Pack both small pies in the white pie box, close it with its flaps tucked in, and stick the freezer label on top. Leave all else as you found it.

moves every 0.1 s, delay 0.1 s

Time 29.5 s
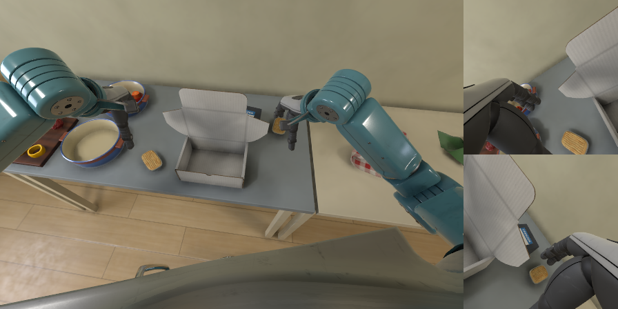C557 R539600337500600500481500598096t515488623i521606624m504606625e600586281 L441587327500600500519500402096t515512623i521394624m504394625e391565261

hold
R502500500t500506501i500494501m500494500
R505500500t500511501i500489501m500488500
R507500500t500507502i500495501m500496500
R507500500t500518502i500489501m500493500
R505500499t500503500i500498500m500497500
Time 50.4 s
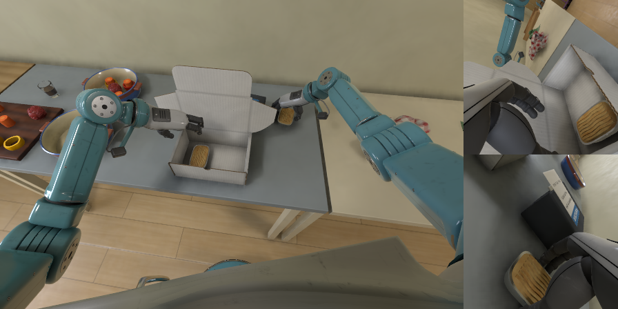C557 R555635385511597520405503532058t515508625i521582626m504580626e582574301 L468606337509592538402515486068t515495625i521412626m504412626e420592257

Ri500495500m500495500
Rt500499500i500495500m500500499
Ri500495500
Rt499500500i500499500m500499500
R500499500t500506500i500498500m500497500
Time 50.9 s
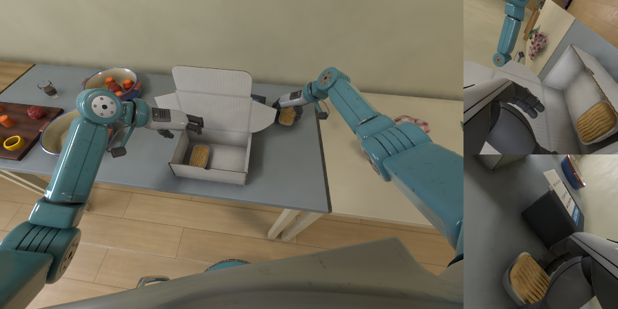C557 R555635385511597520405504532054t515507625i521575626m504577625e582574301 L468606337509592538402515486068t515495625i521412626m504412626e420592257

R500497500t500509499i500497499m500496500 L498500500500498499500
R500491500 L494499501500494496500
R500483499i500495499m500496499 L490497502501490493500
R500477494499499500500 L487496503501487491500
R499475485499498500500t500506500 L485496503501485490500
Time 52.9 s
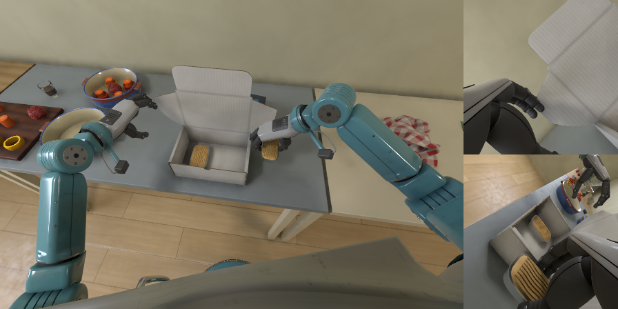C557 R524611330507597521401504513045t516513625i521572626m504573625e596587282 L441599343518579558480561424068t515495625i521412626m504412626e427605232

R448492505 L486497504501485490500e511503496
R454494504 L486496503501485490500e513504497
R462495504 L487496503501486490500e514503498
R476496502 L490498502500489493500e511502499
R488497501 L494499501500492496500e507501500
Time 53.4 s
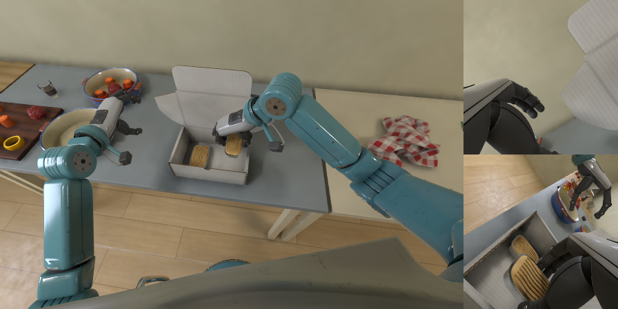C557 R500608332507597521401504512045t516513625i521572626m504573625e577588290 L433597345516575564512563424068t515495625i521412626m504412626e433606231

R496499500 L497499500500496498500e504501500
hold
hold
R500502500
R501513500
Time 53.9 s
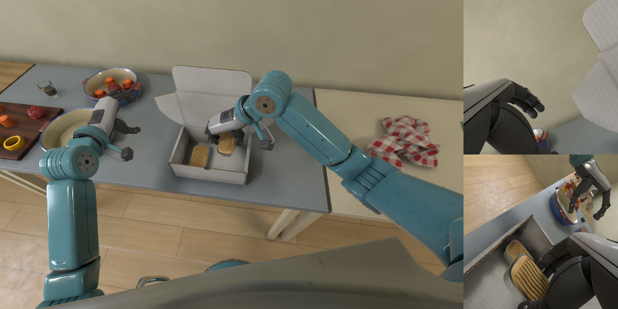C557 R498608332507597521401504512044t516513625i521572626m504573625e576588290 L432596345515574565518563424068t515495625i521412626m504412626e434606231

R501525500
R501537499
R500543499
R500541499
R500533499
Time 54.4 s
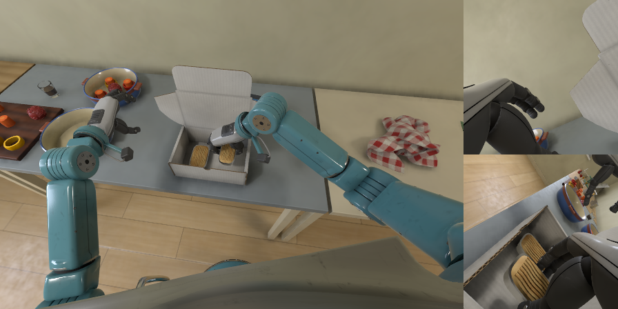C557 R499625332507597521401504512044t516513625i521572626m504573625e578593284 L432596345515574565517563424068t515495625i521412626m504412626e434606231

R500523499
R500514500500501500500
R500507500
hold
Rt501508499i499495499m500495499
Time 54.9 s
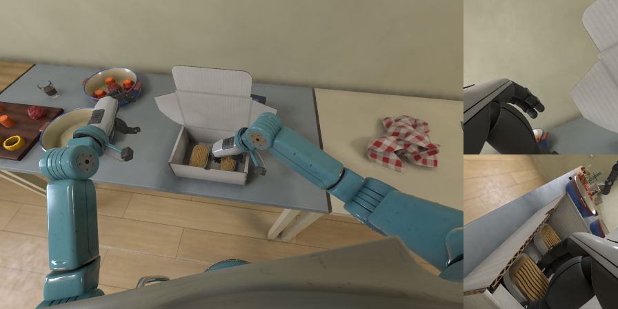C557 R499634332507597521401504513044t516513625i521572626m504573625e578595282 L432596345515574565517563424068t515495625i521412626m504412626e434606231

hold
Rt500506499i500496499m500497499
Rt500502500i500499500m500499500
Rt500499500i501501500m500501500
Rt500498500i500502500m500502500
Rt500498500i500503500m500503500
Rt500497500i500503500m500503500
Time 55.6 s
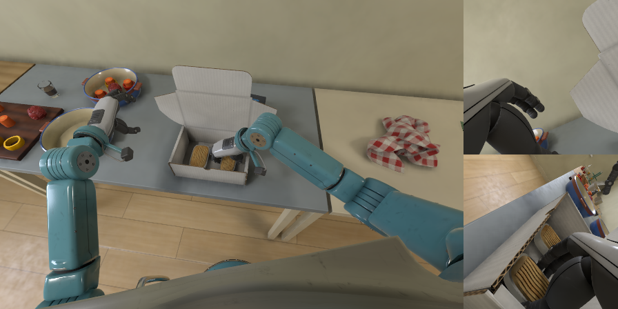C557 R499634332507597521401504513048t516511624i521574625m504574625e578595281 L432596345515574565517563424068t515495625i521412626m504412626e434606231

Rt500495500i500507500m500508500
Rt499490500i500514500m500513500
Rt499493500m500512500
Rt499497500m500507500
Rt500502500
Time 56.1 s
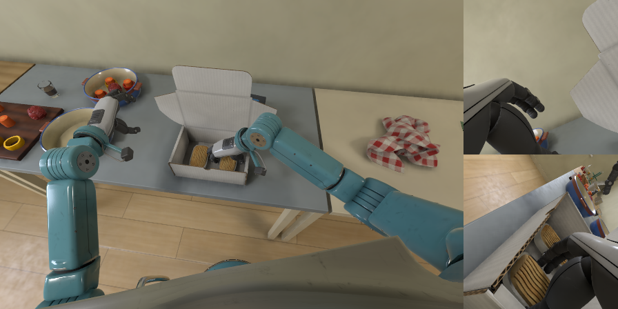C557 R499634332507597521401504513070t515503624i521588626m504588625e578595281 L432596345515574565517563424068t515495625i521412626m504412626e434606231

R500499500
R500497500
R500492500
R500484500
R500473500
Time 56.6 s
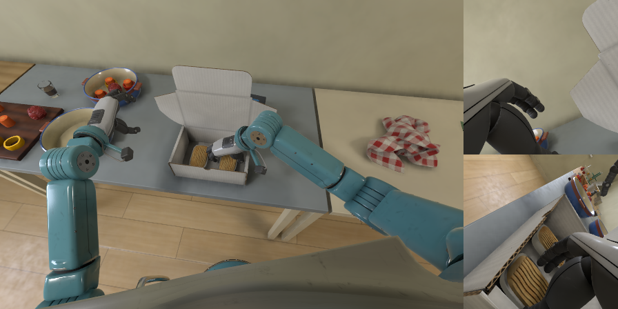C557 R499630332507597521401504513069t515505624i521589626m504588625e578594283 L432596345515574565517563424068t515495625i521412626m504412626e434606231

R500464500
R500459500500499500500
R500458501
R501466501500500500500
R502478500
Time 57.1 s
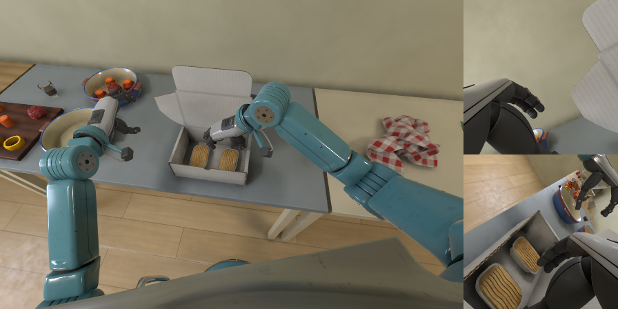C557 R499610332506597522401504512069t515505624i521589626m504588625e577589289 L432596345515574565517563424068t515495625i521412626m504412626e434606231

R502490500
hold
R500500500
hold
B500501499
B501507490
R499500500 B502519475
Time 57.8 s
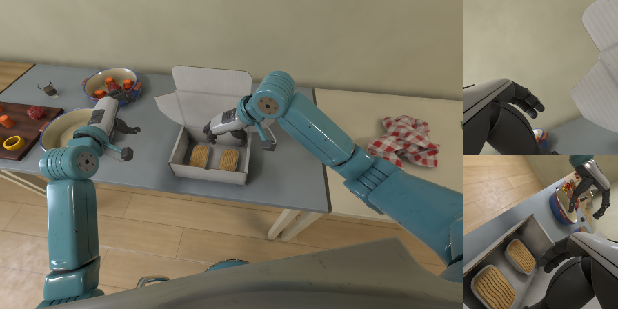C557 R499608332507597522401504512069t515505624i521589626m504588625e577588290 L432596345515574565517563424068t515495625i521412626m504412626e433606231

B503533459
B504543446
B505548439
L500500501 B506548437
B505545441
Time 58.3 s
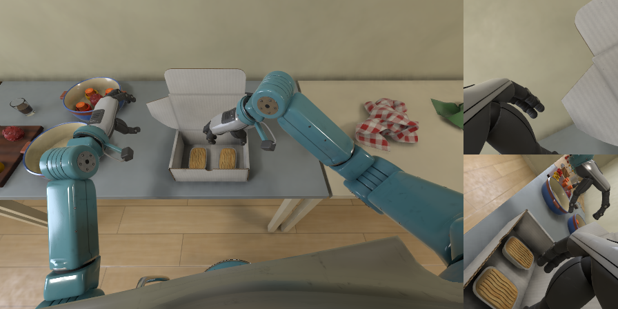C557 R499608332506597522401504512069t515505624i521589626m504588625e577588289 L432596345515574565517563424068t515495625i521412626m504412626e432606233

B504537451
B503526465
B502513482
hold
hold
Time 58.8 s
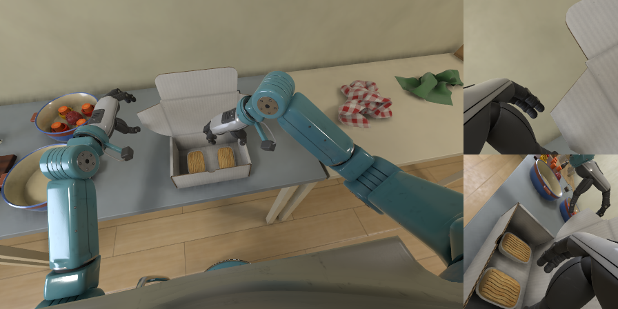C557 R499608332507597522401504512069t515505624i521589626m504588625e578588290 L432596345515574565517563424068t515495625i521412626m504412626e435606231

hold
hold
hold
hold
R501500500m500499500 L499500500
R504499501501503502500t500505500i500496500m500495500 L495499500500497500500t500496500i500504500m500505500
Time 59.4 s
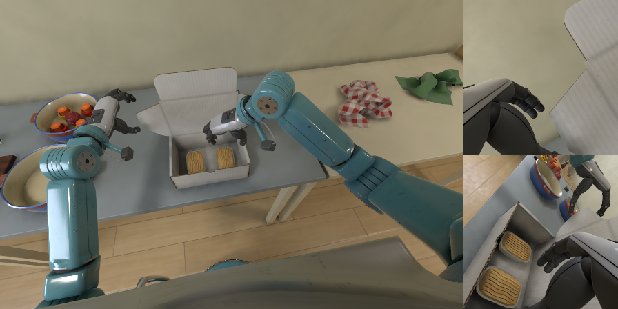C557 R499608332507597522401504512069t515505624i521589626m504588625e577588290 L432596345515574565517563424068t515495625i521412626m504412626e434606231

R509498503501506504500 L490498500500493500500e504500501
R516496506502510506500i500496500m500495500 L483496500500488500500t500496500i500504500m500505500e504500501
R521495508503513509500t500504500i500495500m500495500 L477495502500484500500t500496500i500504500m500505500e506500504
R524495508503514510500t500504500 L481494505500483500500i500504500m500504500e513500509
R525495508504515510500t500504500i500496500 L490495508500485500500t500496500i500504500e518499512
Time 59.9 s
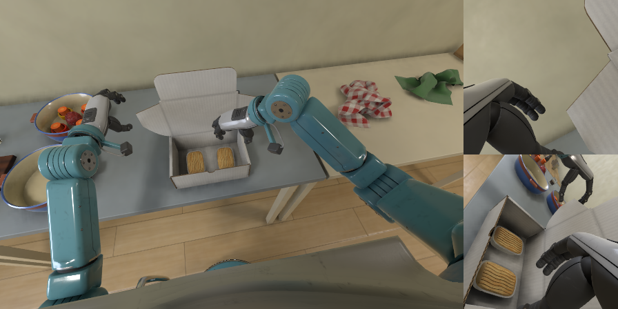C557 R506606335499597524404492528056t515510624i521583626m504581625e586591284 L423595346502574567532563429057t515490625i521417626m504418626e437607233

R525495508504516510500 L503498512500490500500t500501500i501500500e517498513
R525495508504516510500t500509499i500494499m500496499 L513500514500494500500t500496500i500502500m500502500e512498513
R524494509504515510500t500501500i500499500m500499500 L514501511t500499500m500501500e505498509
R524494509503515510500m500501500 L509501507t500498500m500501500e501499505
R524495508503515510500 L504501503t500499500e499499502
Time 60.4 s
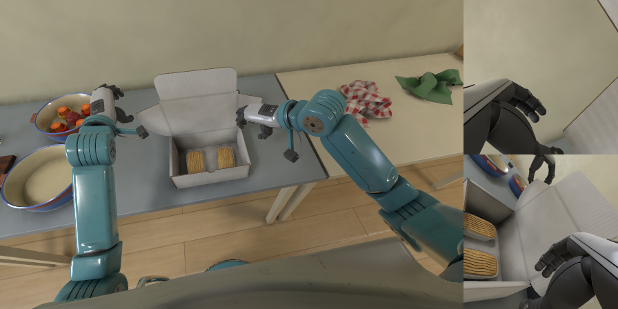C557 R519602340489594532419473552046t515517624i521578625m504578625e595594271 L426594352494574566541563434051t515487625i521420626m504421626e442605238

R524495508504516510500m500501500
R524495509504516510500
R522495509504515511500
R518495513504515511500
R513495517503516510500
